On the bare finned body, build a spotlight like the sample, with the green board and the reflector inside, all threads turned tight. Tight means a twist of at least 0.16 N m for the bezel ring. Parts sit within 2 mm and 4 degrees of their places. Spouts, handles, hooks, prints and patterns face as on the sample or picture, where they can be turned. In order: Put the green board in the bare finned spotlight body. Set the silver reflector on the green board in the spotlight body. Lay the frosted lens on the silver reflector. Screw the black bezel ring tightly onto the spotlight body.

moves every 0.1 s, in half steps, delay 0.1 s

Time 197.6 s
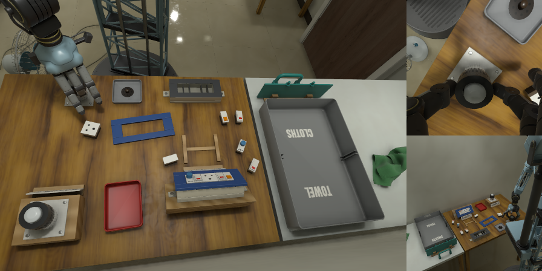C562 R426662373501600500556500417054t500460676i530594676m500537678r470602674e405481399

R500498500498604500500t500506499m500490498
R500498498498604502500i500501500m500491498r500507496
R500498498500604500500t500505499i500503499
R500498498500604500500i500504499r500508495
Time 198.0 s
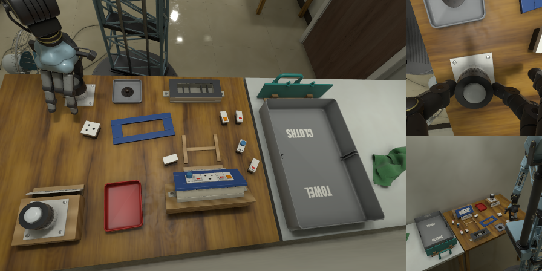C562 R426662373500600500490500401054t500460676i530594676m500537678r470602674e417479396

R500498500498604500500
R502498500498604500500t500507499i500502499
R500498500500604500500i500499500m500490498r500501499
R500498500500604500500i500498501r500499500
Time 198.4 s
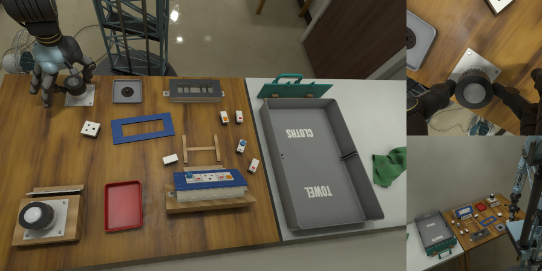C562 R426662372500600499421500438054t500460676i530598675m500537678r470610669e424479395

R502498500500602500500i500497501r500499501
R502498500498602500500m500491498r500496502
R500498500498604500500
R500498500500604500500t500505499i500502499m500491498r500498501
